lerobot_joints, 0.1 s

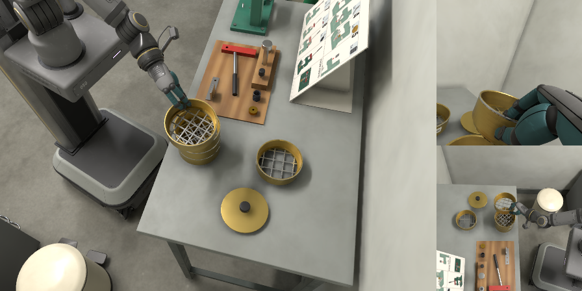R joints 15 11 21 122 65 -32 -20, 569 -17 200, 57 9 -82, 61 -71 35, 0, tips 14 33 104, 18 45 106, 3 45 104. Torso joints 524. Base. Camera 932 -412 882, -29 42 -86, 84 54 -2
{"j1.pos": 14.8, "j2.pos": 11.1, "j3.pos": 21.5, "j4.pos": 122.2, "j5.pos": 64.7, "j6.pos": -31.7, "j7.pos": -19.8, "grip.pos": 0, "thumb_x.pos": 13.6, "thumb_y.pos": 32.8, "thumb_z.pos": 104.4, "index_x.pos": 18.3, "index_y.pos": 45.2, "index_z.pos": 105.7, "middle_x.pos": 3.2, "middle_y.pos": 44.6, "middle_z.pos": 104.4, "t1.pos": 524.1, "forward.pos": 0.0, "left.pos": 0.0, "turn_left.pos": 0.0}

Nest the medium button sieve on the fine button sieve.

{"j1.pos": 5.3, "j2.pos": 15.5, "j3.pos": 25.6, "j4.pos": 118.4, "j5.pos": 82.3, "j6.pos": -49.3, "j7.pos": -25.3, "grip.pos": 0, "thumb_x.pos": 13.8, "thumb_y.pos": 43.7, "thumb_z.pos": 99.9, "index_x.pos": 16.8, "index_y.pos": 35.4, "index_z.pos": 101.6, "middle_x.pos": 3.4, "middle_y.pos": 42.6, "middle_z.pos": 103.2, "t1.pos": 524.2, "forward.pos": 0.0, "left.pos": 0.0, "turn_left.pos": 0.0}
